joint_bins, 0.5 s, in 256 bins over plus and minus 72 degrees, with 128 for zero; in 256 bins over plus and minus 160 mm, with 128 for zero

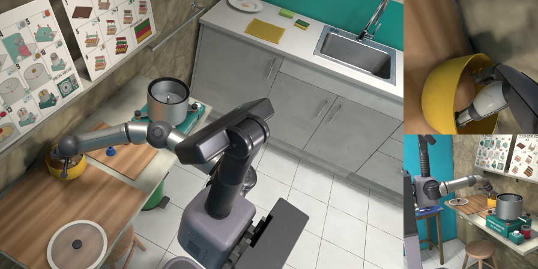R joints 100 -6 56 49 -92 -55 37, 642 69 40, -1 -32 -95, 94 32 -12, 81, tips 12 -10 103, 18 89 104, 3 89 105, -10 90 102. Torso joints 754. Base. Camera -54 388 1020, 31 -60 -74, -79 -60 16

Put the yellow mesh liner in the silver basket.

129 129 127 131 127 129 130 253 129 112 117 128 143 117 128 143 119 128 145 116 128 128 128 128
